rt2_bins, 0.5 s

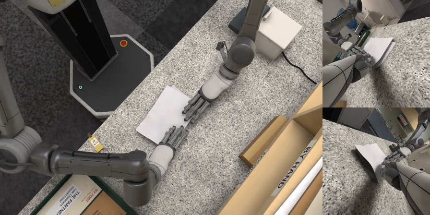R 607 -194 7, 24 11 -96, -29 96 4, 39, tips 30 105 101, 29 155 104, 5 166 110, -19 156 105. L 589 65 8, 25 -9 -97, 20 98 -4, 40, tips 30 -104 101, 29 -155 104, 5 -166 110, -19 -156 105. Camera 623 -233 953, -15 17 -97, 75 66 -1

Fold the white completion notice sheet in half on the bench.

0 129 128 117 128 128 128 158 128 128 128 128 128 128 128 128 128 128 128 128 128 128 116 128 128 128 156 128 128 128 128 128 128 128 128 128 128 128 128
